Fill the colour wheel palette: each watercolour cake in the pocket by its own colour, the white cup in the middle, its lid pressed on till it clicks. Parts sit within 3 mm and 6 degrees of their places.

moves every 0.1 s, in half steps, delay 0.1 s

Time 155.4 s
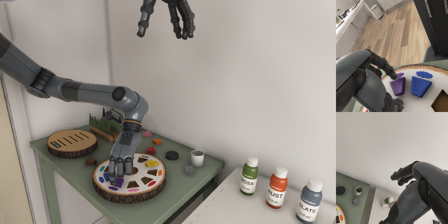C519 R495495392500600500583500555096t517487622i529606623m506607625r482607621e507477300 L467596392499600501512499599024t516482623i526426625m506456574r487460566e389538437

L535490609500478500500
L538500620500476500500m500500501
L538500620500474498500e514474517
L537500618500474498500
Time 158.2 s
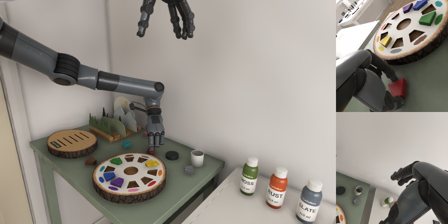C519 R494496392500600500583500555096t517487622i529606623m506607625r482607621e507477300 L487606447500600500474500596015t516476623i525434625m506456573r487459565e411527434

L500466492500496500500t501487497i499511497m500500497r500500497
L501438479500490500500t502488498i499512497m500500497r500500497
L499438447498476500500t503488498m500500497
L498454410496462499500m500500497r500500497e411524524
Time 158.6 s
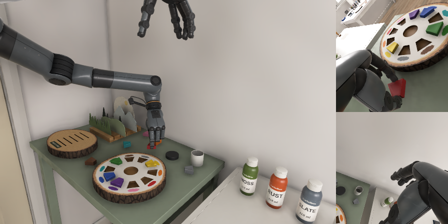C519 R495496392500600500583500555096t517487622i529606623m506607625r482607621e507477300 L487596442500600500465500594014t515475623i525434625m506456569r487459561e400529439

L498476391494452499500
L498492385493450498500m500500497r500499497
L498500385493450498500
L498502385493450498500
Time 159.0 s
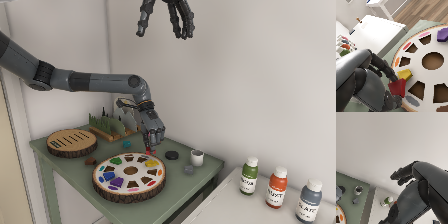C519 R495496392500600500583500555096t517487622i529606623m506607625r482607621e507477300 L486593418501600496434504575014t516475623i525434625m506456565r487459558e383536439

L498502391493452496500m500499498r500499499
L497504398495456495500
L498508418497464495500
L500512442497474497500
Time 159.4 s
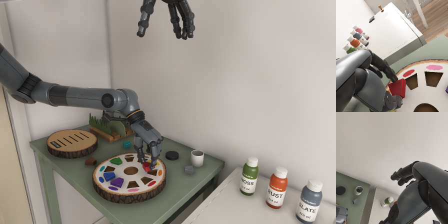C519 R494495392500600500583500555096t517487622i529606623m506607625r482607621e507477300 L486594396506600493414509550014t516475623i525434625m506455564r486458557e376546430

L501510469498486499500
hold
L500502500
hold
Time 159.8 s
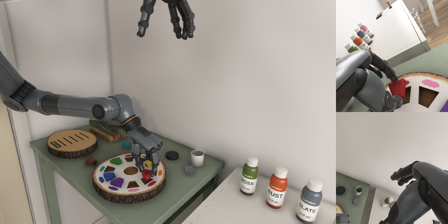C519 R495496392500600500583500555096t517487622i529606623m506607625r482607621e507477300 L486595393507599493411510544015t516475623i525434625m506455564r486458557e374549427

hold
hold
L498508500500502500500
L496516499498504499500
L498516499
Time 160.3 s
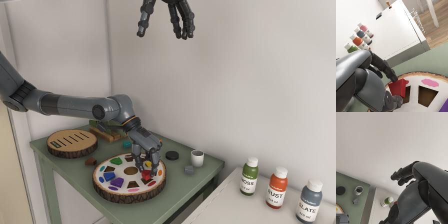C519 R495496392500600500583500555096t517487622i529606623m506607625r482607621e507477300 L486596392507599492411510545015t516475623i525434625m506455564r486458557e374549427

L498512500
L498508500
L496506501
L497502503
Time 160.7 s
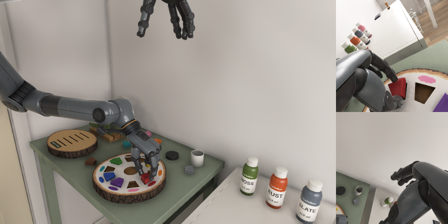C519 R495496392500600500583500555096t517487622i529606623m506607625r482607621e507477300 L486599392508599491412511546015t516475623i525434625m506455564r486458557e374549426

L495500503502500501500
L499502502508500506500
L501504498511500512500
L503504497509500510500
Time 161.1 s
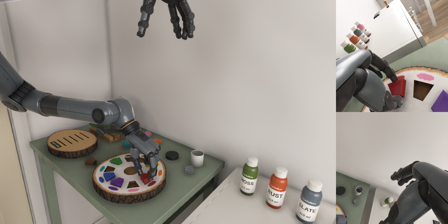C519 R494496392500600500583500555096t517487622i529606623m506607625r482607621e507477300 L485599393505600495411507546014t516475623i525433625m506455564r486458557e376549426

L503502497506500507500t503492498i499510497
Lt501497499i500503499
L500498500t499500500i500499500
Lt500501500i500498500
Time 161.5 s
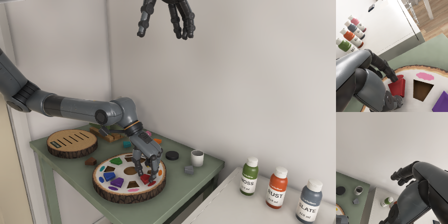C519 R495496392500600500583500555096t517487622i529606623m506607625r482607621e507477300 L486600393500600499411501546016t517476623i525433625m506455564r486458557e378549426

Lt500501500i500498500
Lt500502500i500498500
Lt500505500i500494500m500500502r500501501
Lm500501506r500501505
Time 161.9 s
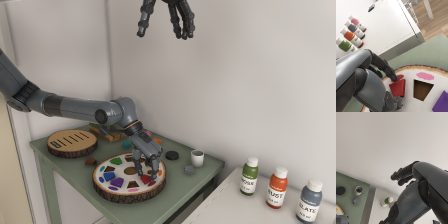C519 R495496392500600500583500555096t517487622i529606623m506607625r482607621e507477300 L486600393500600499411501546019t516478623i526430625m506455564r486458557e378549426

Lm500500506r500502506
L500496502t501501500m500500506r500501506
L501480522m500500505r500501505
L502468551m500501504
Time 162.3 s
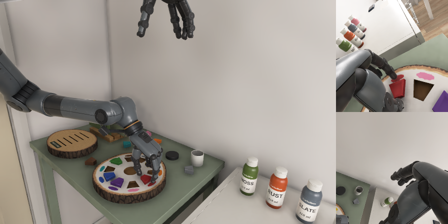C519 R494496392500600500583500555096t517487622i529606623m506607625r482607621e507477300 L486599393500600498411501546024t517481623i526425625m506456571r487460564e377548428

L505474585500498500500m500500503r500500502
L504490610
L505498622
L506498624
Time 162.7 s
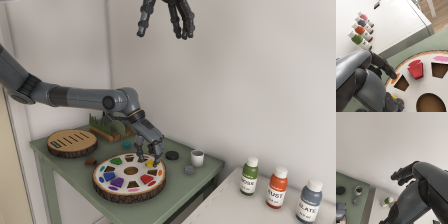C519 R494496392500600500583500555096t517487622i529606623m506607625r482607621e507477300 L486595413501600499411501545024t517482623i526425625m506456575r487460566e377541436

L506498624502498501500e510474524
L505500620
L505500620
L505498622500498500500
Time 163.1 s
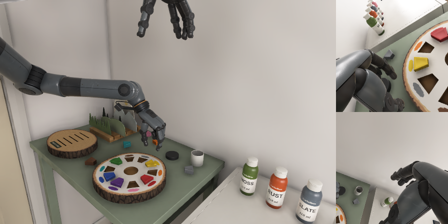C519 R495496392500600500583500555096t517487622i529606623m506607625r482607621e507477300 L488595439500600499411500545025t517482623i526425625m506456575r487460566e381536441

L504500618
L504506608502498500500
L504516583
L503522553
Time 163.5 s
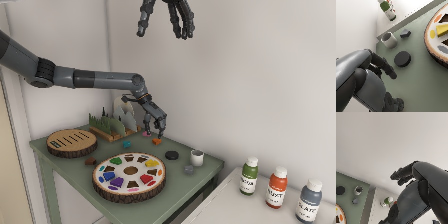C519 R494496392500600500583500555096t517487622i529606623m506607625r482607621e507477300 L489596464500600499410500544025t517482623i526425625m506456575r487460566e390531442

L500516525
hold
hold
hold
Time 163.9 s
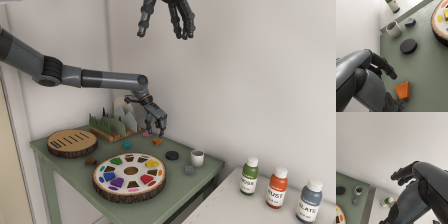C519 R495496392500600500583500555096t517487622i529606623m506607625r482607621e507477300 L489599469500600500410500544025t517482623i526425625m506456575r487460566e392530442

L504512499
L508526498
L508530498
L504526499
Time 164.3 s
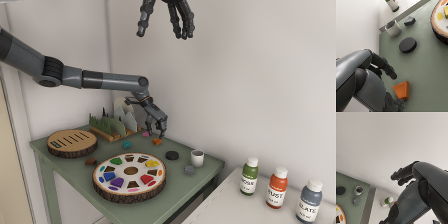C519 R494496392500600500583500555096t517487622i529606623m506607625r482607621e507477300 L490602469500600500410500544025t517482623i526425625m506456575r487460566e395531440

L502518500
L500512500t500497500i500503500
L500506500t500495500i500506500
hold
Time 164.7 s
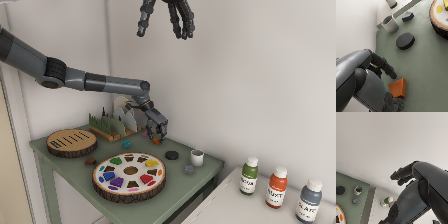C519 R494496392500600500583500555096t517487622i529606623m506607625r482607621e507477300 L491606469500600500410500544022t517480623i526427625m506456575r487460566e397532439

L500502500t500496500i500506500
Lt500496500i500506500
Lt500499500i500501500
Lt500497499i500504498
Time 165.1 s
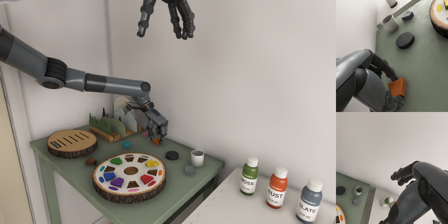C519 R495496392500600500583500555096t517487622i529606623m506607625r482607621e507477300 L491606469500600500410500544016t517477624i525433626m506456575r487460566e397532439

Lt500492498i499509497m500500497r500500498
Lt501489498i499512497r500500497
L500494498m500500497
L500466492500498500500t502488498m500500497r500500497
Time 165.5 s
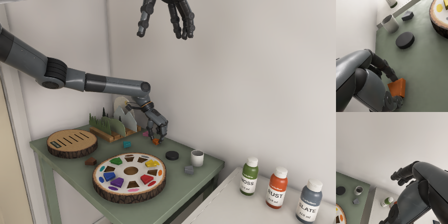C519 R495496392500600500583500555096t517487622i529606623m506607625r482607621e507477300 L491606469500600500410500544015t516476623i525434625m506456572r487460564e397532439

L499438480500494500500i499511497m500500497r500500497
L500438449500486498500m500500497r500500497
L497456414497478497500
L498476393497472497500t503489498m500500497r500499497
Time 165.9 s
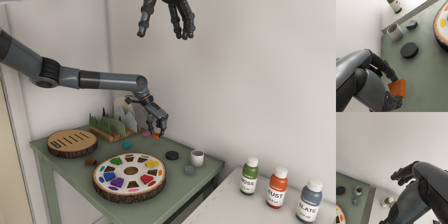C519 R495496392500600500583500555096t517487622i529606623m506607625r482607621e507477300 L490595461501600500407501537014t516475623i525434625m506456569r487460561e384534442

L498492385497470497500
L500500385497470497500
L500502385497470495500m500500497r500499498
L500500385499470494500
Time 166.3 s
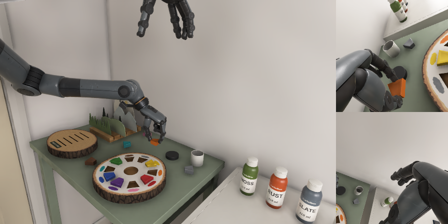C519 R495496392500600500583500555096t517487622i529606623m506607625r482607621e507477300 L490593437504600498401504515014t516476623i525434625m506456566r487459558e375543435

L498502385499470494500
L500502391499472494500
L498504402499474496500
L500508424501480498500
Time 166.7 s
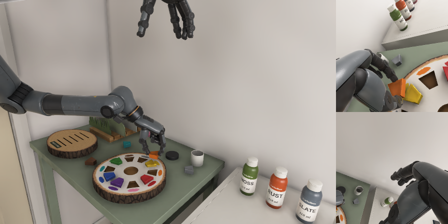C519 R494495392500600500583500555096t517487622i529606623m506607625r482607621e507477300 L490593413508600498401508493014t516476624i525434625m506456564r487458557e372554419

L500514449501486498500
L500512473
hold
hold
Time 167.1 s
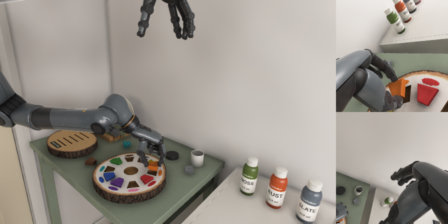C519 R495496392500600500583500555096t517487622i529606623m506607625r482607621e507477300 L490595403510600499402509484014t516476624i525434625m506456564r487458556e372557412

L500500500
hold
hold
L500508498
L497514497498502499500
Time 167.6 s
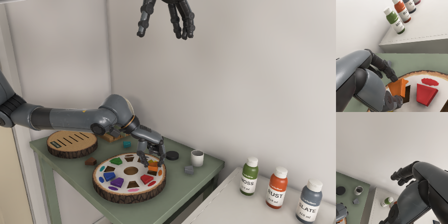C519 R495496392500600500583500555096t517487622i529606623m506607625r482607621e507477300 L490596403510600499402509485014t516476624i525434625m506456564r487458556e372557412

L497516497
L498512500
L500506500
L498504500
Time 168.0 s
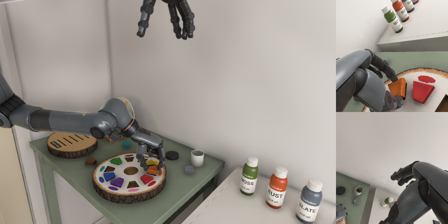C519 R494496392500600500583500555096t517487622i529606623m506607625r482607621e507477300 L490599403510599498402510486014t516476624i525434625m506456564r487458556e371557412

L494502499
L492502500500500502500
L498502500502500510500
L502504500502500516500
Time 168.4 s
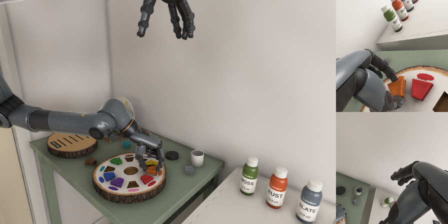C519 R494495392500600500583500555096t517487622i529606623m506607625r482607621e507477300 L489599403507600499401507486014t517475623i525433625m506456564r487458556e372557412

L504504499501500512500
L504502499500500508500t502492498i499509497m500499500r500499500
Lt501497499i500503499m500499500
Lt500501500i500499500m500501500r500501500
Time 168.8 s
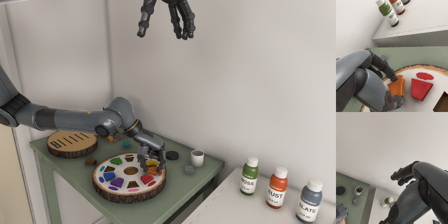C519 R495496392500600500583500555096t517487622i529606623m506607625r482607621e507477300 L489600403500600499401500486015t516476623i525433625m506455563r486457556e376557413

L500498500t500501500i500498500m500501500r500501500
Lt500502500i500498500
Lt500502500i500498500
Lt500505500i500495500m500500503r500501502
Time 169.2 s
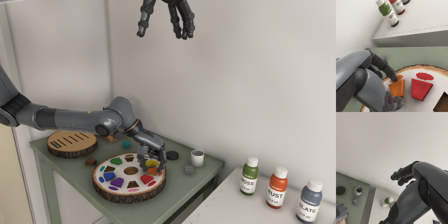C519 R495496392500600500583500555096t517487622i529606623m506607625r482607621e507477300 L489600403500600499401500486018t516478623i526431625m506456564r487458556e376557413

Li500495500m500500506r500501505
Lm500500506r500500507
L502496501m500500506r500501506
L520482505506500499500m500500505r500501505
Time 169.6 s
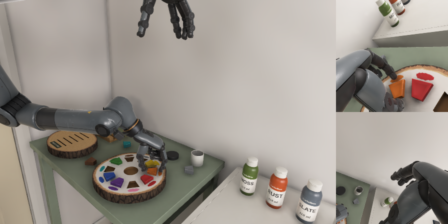C519 R494496392500600500583500555096t517487622i529606623m506607625r482607621e507477300 L489599403500600499401500486024t516482623i526426625m506456570r487459563e376557413

L542468512512502499500m500500504
L571474522520504499500r500500502
L594490530527506500500
L601502533528506497500m500500501
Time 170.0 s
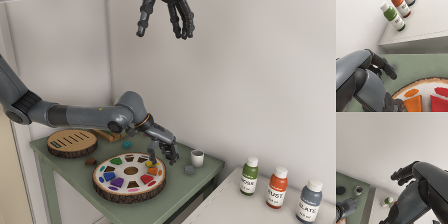C519 R494495392500600500583500555096t517487622i529606623m506607625r482607621e507477300 L504595408501599513401503488025t516482623i526426625m506456574r487460566e390554414

L594506530528504495500
L569514522522504497500
L545520514514504497500
L520516507508502498500
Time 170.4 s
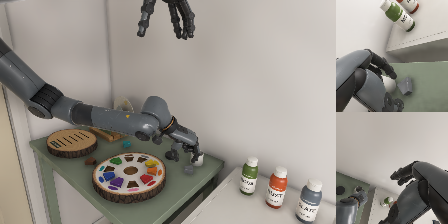C519 R495496392500600500583500555096t517487622i529606623m506607625r482607621e507477300 L519598413503596528400506492025t516482623i526426625m506456575r487460567e405549412

hold
hold
hold
hold
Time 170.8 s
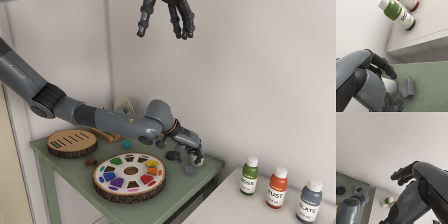C519 R494496392500600500583500555096t517487622i529606623m506607625r482607621e507477300 L520598414504595530400506492025t516482623i526426625m506456575r487460567e405549412

L504512501e505494505
L509526502500502498500e511488510
L507530502500504500500e509490510
L503526503e506494507
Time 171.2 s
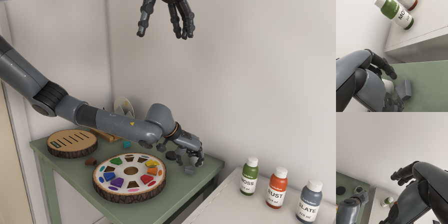C519 R495496392500600500583500555096t517487622i529606623m506607625r482607621e507477300 L522603414504595530400506494025t516482623i526426625m506456575r487460567e407547413

L500520502e503498503
L500512500t501497500i500503500
Lt501495500i500505500
L500502498
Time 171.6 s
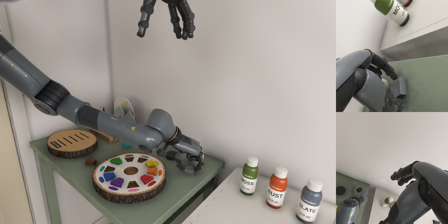C519 R495496392500600500583500555096t517487622i529606623m506607625r482607621e507477300 L522606414504595530400506494021t517480623i526428625m506456575r487460567e408547413

Lt500496500i500505500
Lt500496500i500505500
Li500505500
Lt500498499i500503499
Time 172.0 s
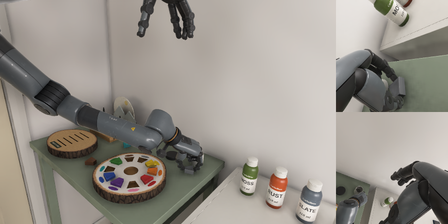C519 R495496392500600500583500555096t517487622i529606623m506607625r482607621e507477300 L522606414504595529400506494016t517477624i525432625m506456575r487460567e408547413

Lt501494499i500506498m500500498r500500498
Lt501489498i499510497m500500497r500500497
L500494500i499510497m500500497r500500497
L494464501500494498500t501488497i499511497m500500497r500500497
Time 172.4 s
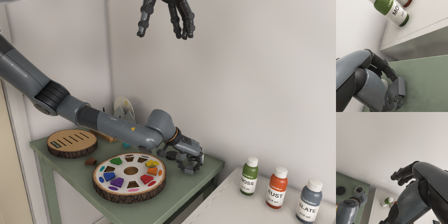C519 R495496392500600500583500555096t517487622i529606623m506607625r482607621e507477300 L522606414504595529400506494014t516476623i525434625m506456572r487460564e408547414

L486434501500488498500i499512497m500500497r500500497
L466438504500472498500t503489498m500500497r500500497
L448458507501458498500m500500497r500500497
L442480508501450498500
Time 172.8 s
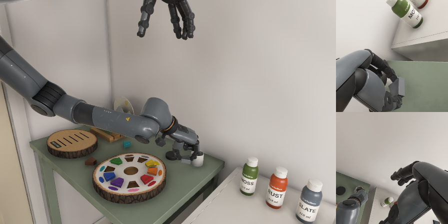C519 R494496392500600500583500555096t517487622i529606623m506607625r482607621e507477300 L515594415501596529404508475014t516476623i525434625m506456568r487460560e402549414

L440494509501450498500t503488498i499511497m500500497r500499497
L440500509503450497500e478518479
L440500507503450497500m500500497e485510489
L442500506503450497500m500499498r500499499e491504496
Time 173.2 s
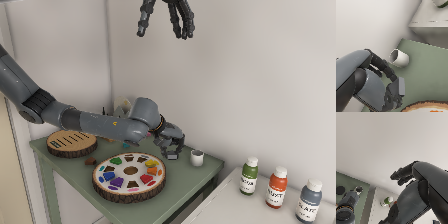C519 R495495392500600500583500555096t517487622i529606623m506607625r482607621e507477300 L502593417493595529419511442014t516476624i525434625m506456565r487459557e397553410

L440500509504448499500e493508487
L440500509504448499500e492512477
L440502509504450499500
L442502508504452501500
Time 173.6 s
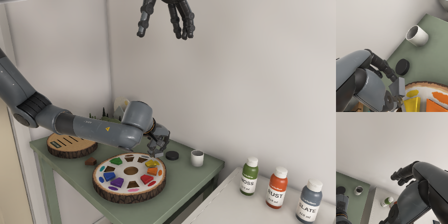C519 R495496392500600500583500555096t517487622i529606623m506607625r482607621e507477300 L489593419484595526447514417015t516475624i525434625m506455564r487458557e394556407

L446502507504454501500
L458508506504464501500
L468514506502474501500
L484510502502486500500
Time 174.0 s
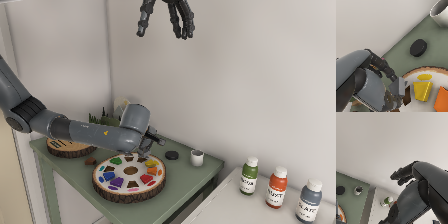C519 R495496392500600500583500555096t517487622i529606623m506607625r482607621e507477300 L479595420477595523471516406015t516475624i525434625m506455564r487458557e393557402

hold
hold
L500500500500500502500
hold
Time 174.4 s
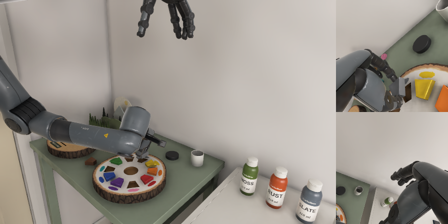C519 R494496392500600500583500555096t517487622i529606623m506607625r482607621e507477300 L478595420477595523473516405015t516475624i525434625m506455564r487458557e393557401

hold
L498510500500500498500
L499520502499498496500
L499520502
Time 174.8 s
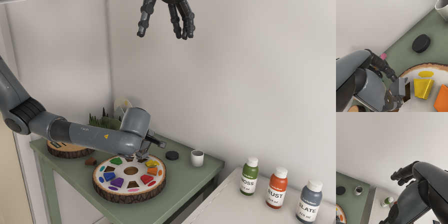C519 R495496392500600500583500555096t517487622i529606623m506607625r482607621e507477300 L478597421478595522474516405015t516475624i525434625m506455564r487458557e393558401

L500512500
L500508498
L499504496
L497502495
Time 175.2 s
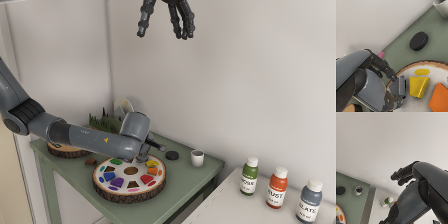C519 R495496392500600500583500555096t517487622i529606623m506607625r482607621e507477300 L478599420478595522474516405015t516475624i525434625m506455564r487458557e393558401

L497500495498500500500
L500502498491500504500
L500504502485500508500
L501504504489500505500
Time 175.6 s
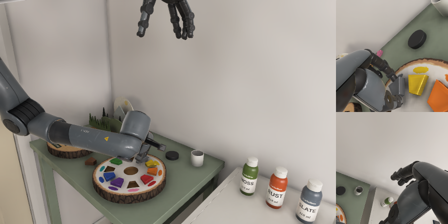C519 R494496392500600500583500555096t517487622i529606623m506607625r482607621e507477300 L478600420475595517474510404014t517475624i525433625m506455564r487458557e393558400

L500504502492500502500t502492498i499509497r500499500
L500502502t501497499i500503499
L500500502t500501500i500499500r500501500
Lt500501500i500499500r500501500
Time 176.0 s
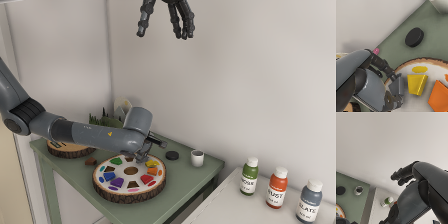C519 R494495392500600500583500555096t517487622i529606623m506607625r482607621e507477300 L478600420475596513474506404016t516476623i525432625m506455564r486458557e393558400

Lt500502500i500498500
Lt500502500i500498500
Lt501506500i501494500m500500502r500500502
Lt501507500m500501505r500501505
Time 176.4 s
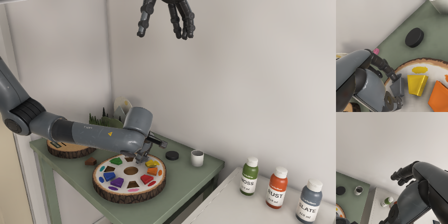C519 R495496392500600500583500555096t517487622i529606623m506607625r482607621e507477300 L478600420475596513474507404020t516478623i526429625m506455564r487458557e393558400

Li500497500m500500506r500502506
L500496502t501505500i500499500m500500506r500501506
L501482514499492496500t501505500i500498500m500500505r500500505
L502468533498482490500t500503500m500501504
